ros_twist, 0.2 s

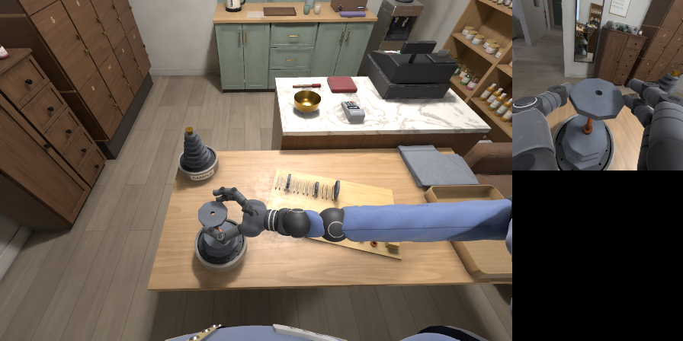R 499 128 1077, 26 93 -27, 96 -23 13, 91, tips 0 -54 177, 15 64 178, -15 55 178. Base. Head 0 50. Camera 133 -6 1727, 64 0 -77, 0 -100 0

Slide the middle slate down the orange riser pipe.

twist: {linear: {x: 0.001, y: -0.002, z: -0.034}, angular: {x: 0.00, y: 0.00, z: 0.00}}
gripper: {position: 0.076}
thumb: {thumb_x: 0.000, thumb_y: 0.000, thumb_z: 0.000}
index: {index_x: 0.000, index_y: 0.000, index_z: 0.000}
middle: {middle_x: 0.000, middle_y: 0.000, middle_z: 0.000}
cmd_vel: {linear: {x: 0.000, y: 0.000}, angular: {z: 0.00}}
head: {pan: 0.00, tilt: 0.00}
